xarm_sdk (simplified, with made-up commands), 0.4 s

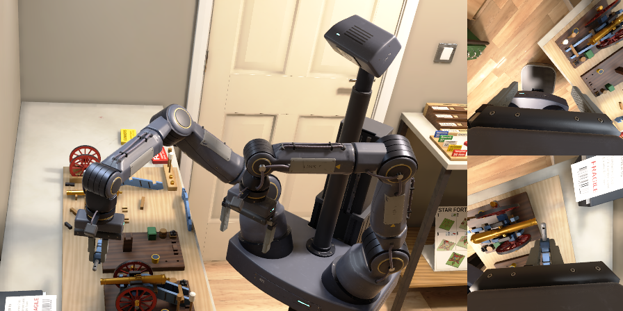R 565 -354 145, 1 -1 -100, 56 -83 1, 17. L 371 -65 251, 0 0 -100, 0 -100 0, 110. Base. Camera 1512 482 1208, -76 -41 -50, -54 83 14
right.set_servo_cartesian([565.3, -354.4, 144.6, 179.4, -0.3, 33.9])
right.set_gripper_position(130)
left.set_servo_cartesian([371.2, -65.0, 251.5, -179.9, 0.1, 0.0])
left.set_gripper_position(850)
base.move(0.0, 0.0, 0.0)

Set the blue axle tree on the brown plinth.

right.set_servo_cartesian([475.1, -373.3, 138.2, 180.1, 0.1, 39.2])
right.set_gripper_position(0)
left.set_servo_cartesian([371.5, -64.8, 251.4, -179.9, 0.1, 0.0])
